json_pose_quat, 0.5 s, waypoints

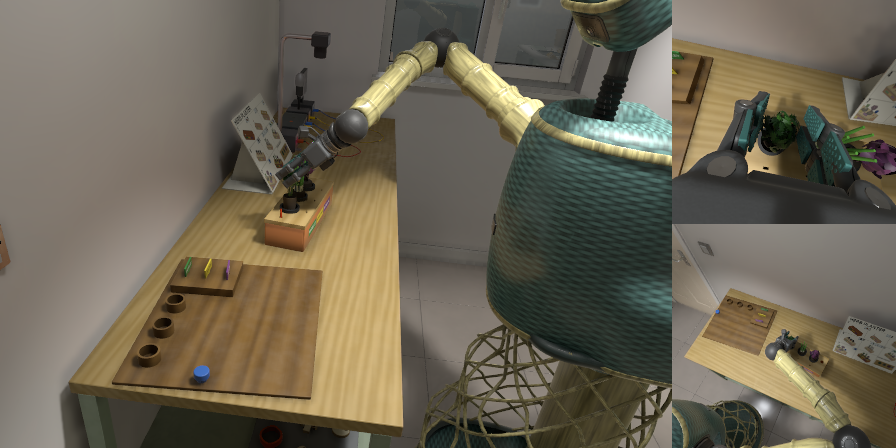R 749 -163 195, 71 0 -70, 0 -100 0, 48. Base. Camera 349 1071 735, 18 -87 -47, -97 -24 8
{"arm": {"position": [0.749, -0.163, 0.195], "rotation": [0.002, 0.922, 0.002, 0.387], "gripper": 0.048}, "base": [0.000, 0.000, 0.000]}

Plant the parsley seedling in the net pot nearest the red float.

{"arm": {"position": [0.748, -0.163, 0.174], "rotation": [0.002, 0.922, 0.003, 0.387]}}
